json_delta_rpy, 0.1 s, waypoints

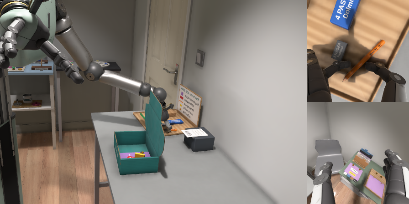R 412 -578 560, 61 -61 -50, -51 -79 34, 126, tips 0 -75 145, 23 74 147, 0 74 147, -23 74 147. L 630 368 6, 16 25 -96, 71 -70 -6, 31, tips 0 26 128, 23 -102 130, 0 -23 131, -23 -102 130. Base. Camera 635 -1045 695, -5 94 -35, 99 8 8

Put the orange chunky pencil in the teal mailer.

{"right": {"position": {"x": -0.1, "y": 0.7, "z": 0.4}, "rotation": {"roll": -0.1, "pitch": -0.1, "yaw": 0.0}, "index": {"index_x": 0.0, "index_y": -0.1, "index_z": 0.0}, "middle": {"middle_x": 0.0, "middle_y": -0.1, "middle_z": 0.0}, "ring": {"ring_x": 0.0, "ring_y": -0.1, "ring_z": 0.0}}, "left": {"position": {"x": -0.7, "y": 0.8, "z": -0.7}, "rotation": {"roll": 0.8, "pitch": -0.1, "yaw": 0.4}, "grip": 0.19, "thumb": {"thumb_x": 0.0, "thumb_y": -3.5, "thumb_z": 0.8}, "index": {"index_x": 0.0, "index_y": -1.2, "index_z": -1.5}, "middle": {"middle_x": 0.0, "middle_y": 5.0, "middle_z": 0.0}, "ring": {"ring_x": 0.0, "ring_y": -1.9, "ring_z": -1.0}}, "base": {"forward": -0.2, "left": 0.3, "turn_left": 0.0}}
